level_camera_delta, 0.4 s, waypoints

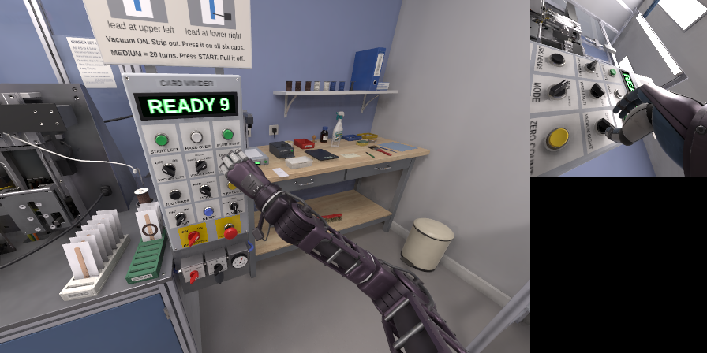R -78 180 425, -35 0 94, -66 -71 -25, 26, tips 13 20 104, 18 59 105, 3 59 105, -11 59 103, -24 60 92. Base. Head -20 26. Camera 496, 0 44 90, 100 0 0

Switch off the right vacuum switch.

R491500524500500500499t500500500i500501500m500501499r500500500l500500500 B500500500
